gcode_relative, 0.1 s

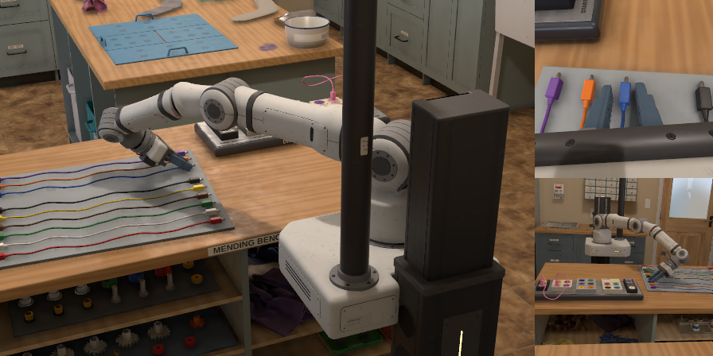R 691 263 23, 8 -77 -64, -99 -10 0, 26. Base. Camera -1238 728 937, 85 -30 -44, -35 -94 -2

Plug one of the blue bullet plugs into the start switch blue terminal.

G91 G1 X0.2 Y0.1 Z-0.6 A-0.1 B-0.2 C0.0 S0.2
